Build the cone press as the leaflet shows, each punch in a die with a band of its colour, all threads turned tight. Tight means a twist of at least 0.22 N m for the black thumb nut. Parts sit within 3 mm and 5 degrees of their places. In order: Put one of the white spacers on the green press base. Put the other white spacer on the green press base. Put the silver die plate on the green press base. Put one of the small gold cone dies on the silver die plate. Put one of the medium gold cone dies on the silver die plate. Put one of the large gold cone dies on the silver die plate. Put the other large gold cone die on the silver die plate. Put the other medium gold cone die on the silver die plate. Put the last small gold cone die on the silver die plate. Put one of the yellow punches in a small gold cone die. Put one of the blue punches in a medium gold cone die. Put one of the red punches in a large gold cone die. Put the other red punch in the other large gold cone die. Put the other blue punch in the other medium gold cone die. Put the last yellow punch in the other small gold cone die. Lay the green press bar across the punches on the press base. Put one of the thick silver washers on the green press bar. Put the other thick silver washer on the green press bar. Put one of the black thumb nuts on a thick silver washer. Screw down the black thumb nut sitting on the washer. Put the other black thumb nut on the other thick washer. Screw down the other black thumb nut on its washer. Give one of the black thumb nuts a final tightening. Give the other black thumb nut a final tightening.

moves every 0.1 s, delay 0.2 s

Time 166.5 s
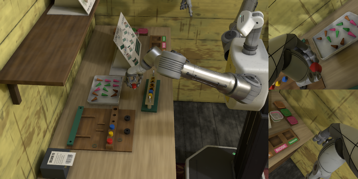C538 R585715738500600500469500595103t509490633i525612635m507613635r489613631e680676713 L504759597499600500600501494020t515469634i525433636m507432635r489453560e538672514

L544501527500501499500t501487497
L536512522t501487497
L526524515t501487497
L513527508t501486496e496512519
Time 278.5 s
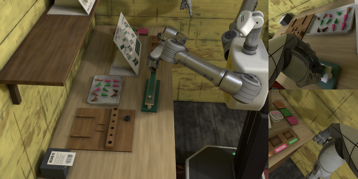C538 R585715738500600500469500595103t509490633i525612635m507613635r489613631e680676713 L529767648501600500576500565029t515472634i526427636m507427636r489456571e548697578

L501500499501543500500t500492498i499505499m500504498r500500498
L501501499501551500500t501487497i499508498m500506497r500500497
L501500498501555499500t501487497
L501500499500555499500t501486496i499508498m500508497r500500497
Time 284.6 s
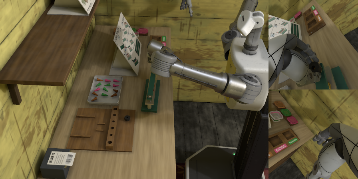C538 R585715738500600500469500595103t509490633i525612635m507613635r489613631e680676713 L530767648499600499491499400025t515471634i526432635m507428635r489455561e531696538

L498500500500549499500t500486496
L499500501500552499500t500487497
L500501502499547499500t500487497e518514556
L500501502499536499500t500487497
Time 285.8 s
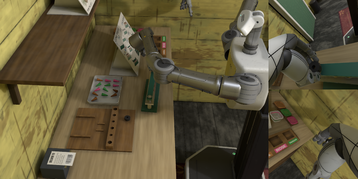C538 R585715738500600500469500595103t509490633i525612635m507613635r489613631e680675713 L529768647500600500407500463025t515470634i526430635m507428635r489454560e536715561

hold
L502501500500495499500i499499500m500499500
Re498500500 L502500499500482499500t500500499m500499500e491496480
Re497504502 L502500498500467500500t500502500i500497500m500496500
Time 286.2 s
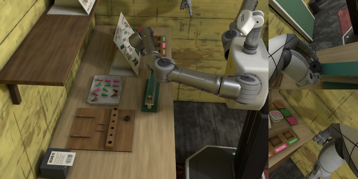C538 R585715739500600500469500595103t509490633i525612635m507613635r489613631e681675713 L529768648500600500408500462029t515473634i527428636m507427635r489454560e536715562

L502500498500455500500t500502500m500497500
L502500498501449500500e487476455
L502499498501451500500i500498500r500501504e495457466
L503500498501455500500
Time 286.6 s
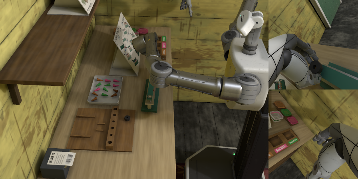C538 R585715738500600500469500595103t509490633i525612635m507613635r489613631e681676713 L529768648499600499444498417034t514475634i527425636m507423635r489454560e531709545

L502500499501459500500i499499500r500501505e510444494
L502500499501462500500i499499500r500501505e509461499
L503501498501464499500r500501505e500496495
L502502498501465500500r500501505e492527493
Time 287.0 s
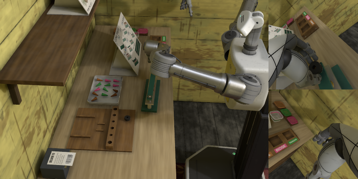C538 R585715738500600500469500595103t509490633i525612635m507613635r489613631e680676713 L529767648499600498502498400035t514475634i526424636m507423635r489455566e533689540

L500501499502464501500
L500499500502469501500
L501499501501483501500r500501501
L501501500500494500500
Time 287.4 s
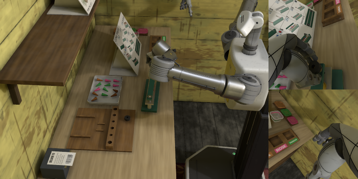C538 R585715738500600500469500595103t509490633i525612635m507613635r489613631e680676713 L529767648500600500549500413035t514475634i526423636m507423635r489456571e531697538

hold
L500501498500500500500
hold
hold
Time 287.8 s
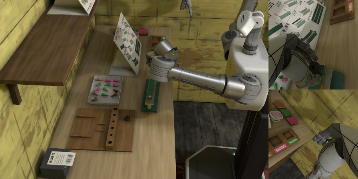C538 R585715738500600500469500595103t509490633i525612635m507613635r489613631e680676713 L529767648500600500553500415035t514475634i526423636m507423635r489457571e531698539

L501501498
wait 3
L500500499499501500500t500498500i500503500m499503500
L500500500499502500500t501496501i500506500m499505500
L500500500500504500500m500505500
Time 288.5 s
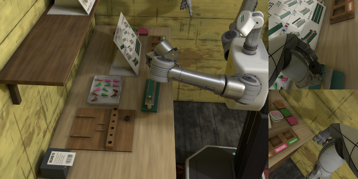C538 R585715738500600500469500595103t509490633i525612635m507613635r489613631e680676713 L529768648500600500553500415035t514475634i526423636m507423635r489457571e531698539

L500500499501506500500t501496500i500506500m500505500
L501500498500515500500t500498500i500501500m500501500
L501501498500526500500t501493498i499503499m500503499r500500499
L501501498500533500500t501488497i499506498m500505497r500500497
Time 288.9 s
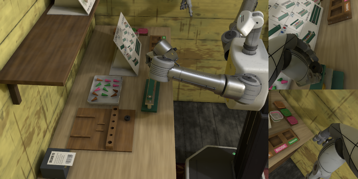C538 R585715738500600500469500595103t509490633i525612635m507613635r489613631e680676713 L529767648500600500548500412028t515472635i526428636m507428636r489457571e531697539

L500500498500536500500t501485496i499507498m500507497e504485504
L499500499500538500500t501486496i499507498r500500497e499509505
L499500500500540500500t501486497i499508498m500508498r500500497e495536506
L499499499500542499500t501486496r500500497
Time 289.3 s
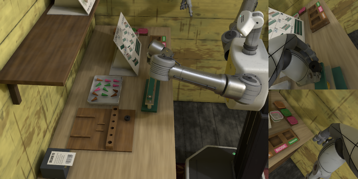C538 R585715738500600500469500595103t509490633i525612635m507613635r489613631e680676713 L529768648499600499500499400025t515470634i526429635m507428635r489457569e531696538

L500500499500545499500t501486496r500499497
L500500500500547499500t501486496r500499497
L501500500500542499500t501487497r500499497
L501500500500533499500t501487497r500499497
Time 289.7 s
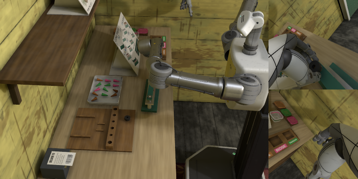C538 R585715738500600500469500595103t509490633i525612635m507613635r489613631e680676713 L529768648499600499442499419025t515470634i526429636m507428636r489456565e531712546

L501499500500519500500t501486497e509499526
Lt501486496r500499498
Lt501485496m500505498r500499499
Lt501485496r500498499
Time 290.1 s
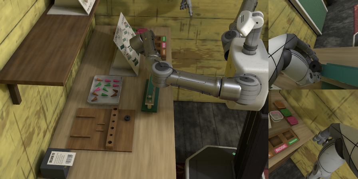C538 R585715738500600500469500595103t509490633i525612635m507613635r489613631e680677713 L529768648500600500415500447025t515471634i526429636m507430635r489455562e534715556

L502500498t501485496
Lt501486497
L502499498t500493499i499504499m500502499r500501500
Lt500500499i500499500m500499500
L501498498t500500499
Lt500500499i500499500m500499500
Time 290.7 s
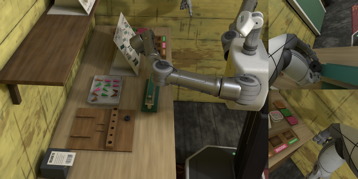C538 R585715738500600500469500595103t509490633i525612635m507613635r489613631e680677713 L529768648500600500415500447027t515472634i526429636m506429635r489454560e534714556

L501493498t500501500i500499500m500499500
L501485498i500498500m500499500
L495482487500498500500t499505501i500495500m500494500r500500501
L488485470500496500500t499507500i500492500m500491500r500501505
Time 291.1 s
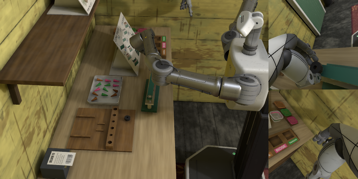C538 R585715738500600500469500595103t509490633i525612635m507613635r489613631e680677713 L529764648500600500415500447030t515473634i526427636m506427636r489454560e534713555

L482491457500494500500t499508500i500491500m500490500r500501506e488493458
L479497452500493500500m500494500r500501506e489495455
L479501451500493500500i500497500r500501506e491499455
L479503452500493499500e494501456
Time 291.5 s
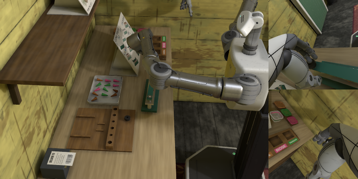C538 R585715738500600500469500595103t509490633i525612635m507613635r489613631e680677713 L523760635499600500419499442046t514480634i526418636m506418636r489455565e531711544

L479503452500494499500r500501503
L479504451499494500500
L479505451499494500500
L478505451500494500500e502499463
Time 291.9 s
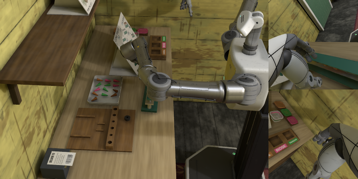C538 R585715738500600500469500595103t509490633i525612635m507613635r489613631e681676713 L513761612500600500426500433049t513482634i526417636m507417636r489457571e528711519

L478504451500494500500
L479504452499494500500
L479505452499494500500
L479506452500494500500r500500501e506501471
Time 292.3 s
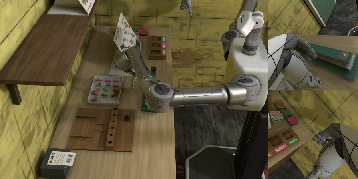C538 R585715738500600500469500595103t509490633i525612635m507613635r489613631e681676713 L503763592500600500432500427049t513482634i526417636m507417636r489457571e530712502

L479508451500493500500e507502471
L480512452500492500500e508505472
L482520458500493500500e507507478
L485528465500494500500
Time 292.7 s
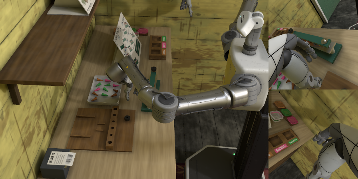C538 R585715738500600500469500595103t509490633i525612635m507613635r489613631e680677713 L496765574500600500439500421049t513482634i526417636m507417636r489457572e533713492

L490528476499495500500
L496525488499497500500
L499516496500498501500
L501507499500499501500
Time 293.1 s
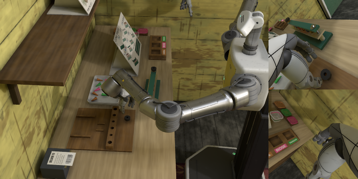C538 R585715738500600500469500595103t509490633i525612635m507613635r489613631e681676713 L490776561500600500446500416049t513482634i526417636m507417636r489457572e536718483

hold
hold
L500502499i500501500m500501500
L501511500t501496500i500505500m500504500
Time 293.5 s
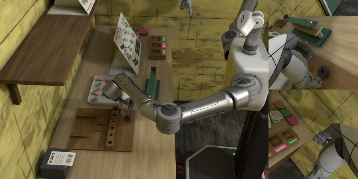C538 R585715738500600500469500595103t509490633i525612635m507613635r489613631e681676713 L490779561500600500447500415049t513482634i526417636m507417636r489457572e536720483

L502521500t501495500i500506500m500506500
L502525500i500506500
L501523500t501496500i500506500m500506500e499509504
L501517499t501496500i500506500m500506500
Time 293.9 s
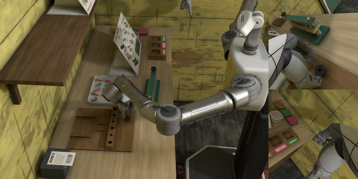C538 R585715738500600500469500595103t509490633i525612635m507613635r489613631e681676713 L490784561500600499446499416041t514478634i526422636m506421636r489457572e536722483

L501510499i500506500m500506500
L501506499t501496500i500507499m500506499
Lt501496500i500507499m500506499
Lt500501500i500501500m500505500
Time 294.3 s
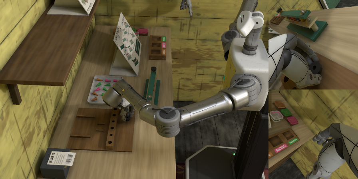C538 R585715738500600500469500595103t509490633i525612635m507613635r489613631e681676713 L490790561500600500446500416030t514474634i526429636m506428636r489457572e536726484

Lt500496499i499502499m500501499r500500499
Lt501490498i499504499m500502499r500500497
Lt501485497i499505499m500503498
L501500499t501489498i499504499r500500497
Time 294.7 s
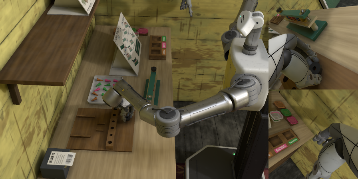C538 R585715738500600500469500595103t509490633i525612635m507613635r489613631e681676713 L490791561500600500446499416027t515474634i526431635m506430635r489457571e536726484

L501498499t501490498i499506498m500505498r500500497
L501490499t501490498r500500497
L501481499t501489498r500500497
L501469500500499500500t501489498r500499497
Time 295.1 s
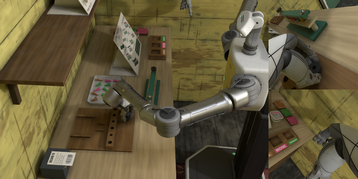C538 R585715738500600500469500595103t509490633i525612635m507613635r489613631e681676713 L490790561500600500447500416026t515473634i526431635m507430635r489457567e536726484

L504460502500498500500t501489498r500499497e500476497
L513459508500494500500t501488497r500499497e502475492
L524465515500489500500t501488497r500499497e505476488
L533473522501486499500t501487497i499507498m500506498e506479488
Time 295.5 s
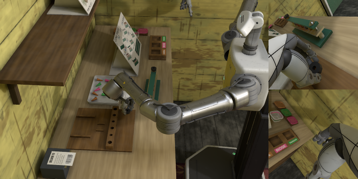C538 R585715738500600500469500595103t509490633i525612635m507613635r489613631e681676713 L491776562499600499449499414026t515473634i526431635m507430635r489456563e536720482

Re497501502 L537479525501486499500t501486497i499508498m500507498r500499498
L539484527501486500500t501486497r500498499
L540486528501486500500t501486497i498508498
L538493526501486499500t501486497
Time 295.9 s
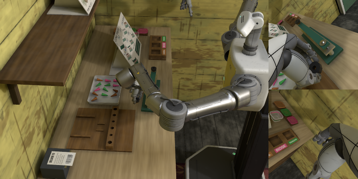C538 R585715738500600500469500595103t509490633i525612635m507613635r489613631e680676713 L506764574500600499469499405026t515473634i526431635m507431635r489454560e540707476

L533497523501487500500t501486497
L523505515501490500500t501486497
L514510508501494500500t501486497
L506508502t501486497
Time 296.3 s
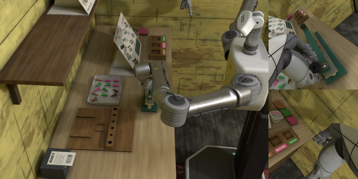C538 R585715738500600500469500595103t509490633i525612635m507613635r489613631e680676713 L519762583500600499487499401026t515473634i526431635m507431635r489453560e540703476

L502504500t501486497m500506498
Lt501486497
Lt501486497
L501501499t501486496
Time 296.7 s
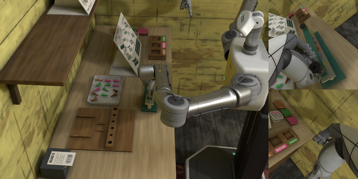C538 R585715738500600500469500595103t509490633i525612635m507613635r489613631e680676713 L521764584500600500489500401026t515473634i526431635m507431635r489453560e540704476

L501504500t501486496
L501506501499500500500t501486496
L501506500t500486497
L501505499t500486497
Lt500486497
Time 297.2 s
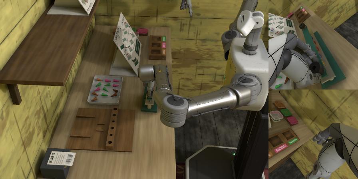C538 R585715738500600500469500595103t509490633i525612635m507613635r489613631e680676713 L521765585500600499489499401026t515473634i526431635m507431635r489453560e539705477

Lt500486497
Lt500486497i499507498
Lt500486497
L500502499500502500500t500486497
L500502499499514500500t500486497
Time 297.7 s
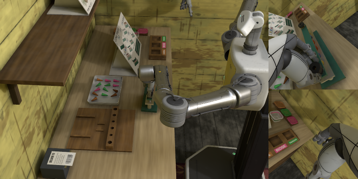C538 R585715738500600500469500595103t509490633i525612635m507613635r489613631e680676713 L521766585500600499489499401026t515473634i526431635m507431635r489453560e539705477

L501502499499529500500t500486497
L501502499500543500500t500486497
L501502499500552499500t500486497
L501502499500556499500t500486497e483515547
